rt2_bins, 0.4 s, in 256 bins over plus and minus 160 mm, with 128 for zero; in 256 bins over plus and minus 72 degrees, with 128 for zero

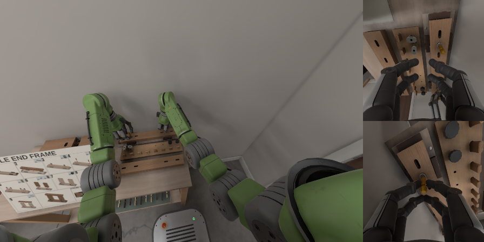R 624 17 941, 7 17 -98, -92 39 0, 5, tips 18 -10 146, 18 12 146, -18 6 145, -18 -4 145. L 566 226 997, -2 -21 -98, 99 -13 0, 19, tips 19 18 146, 18 -18 146, -18 -18 146, -18 18 146. Base. Camera 111 -12 1584, 65 -11 -75, -17 -98 0

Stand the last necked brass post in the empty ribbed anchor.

0 135 118 128 128 128 41 255 128 130 126 128 125 124 128 125 125 128 131 125 128 128 128 128 128 128 216 128 128 128 128 128 128 128 128 128 128 128 128 128 128 128
